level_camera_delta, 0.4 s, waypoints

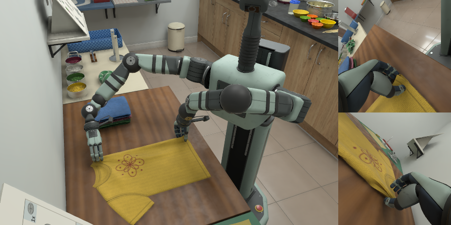R -292 811 769, 12 93 -36, 26 -38 -89, 28, tips 12 19 104, 18 59 105, 3 60 105, -11 60 102. L 64 814 893, 8 98 -19, 31 -21 -93, 28, tips 12 -19 104, 18 -59 106, 3 -60 105, -11 -60 102. Base. Camera 835, 0 60 80, 100 0 0

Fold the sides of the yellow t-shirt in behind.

R499497503503500501504t500498500i500503500m500502500r500502500 L498497504501500501504t500502500i500497500m500497500r500498500 B500500500
